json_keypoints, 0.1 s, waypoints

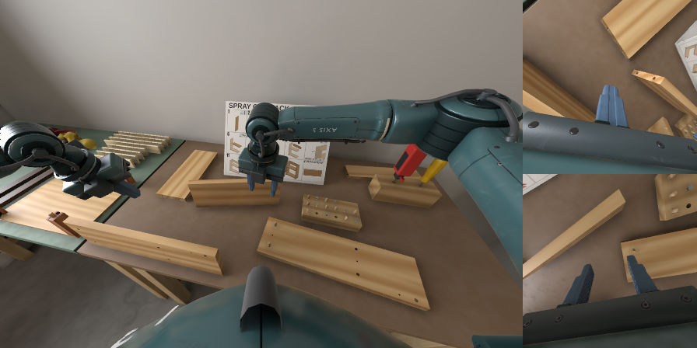R 449 -4 153, 11 1 -99, -31 -95 -4, 52. L 427 342 161, 32 -18 -93, 39 -87 30, 0. Base. Head 0 42. Camera 113 0 513, 74 0 -67, 0 -100 0
{"right": {"points": [435.8, -4.6, 272.7, 460.1, 30.3, 154.9, 438.2, -37.8, 152.0]}, "left": {"points": [388.7, 363.4, 273.1, 430.8, 333.5, 164.4, 423.0, 350.9, 158.4]}, "base": [0.0, 0.0, 0.000], "head": [-0.001, 0.735]}

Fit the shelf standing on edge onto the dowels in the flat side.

{"right": {"points": [449.2, 12.1, 293.8, 479.5, 41.1, 175.8, 441.4, -19.5, 172.8]}, "left": {"points": [390.8, 362.7, 273.6, 431.5, 333.4, 164.1, 423.5, 350.8, 158.4]}, "base": [-0.1, 0.4, 0.000], "head": [0.004, 0.735]}
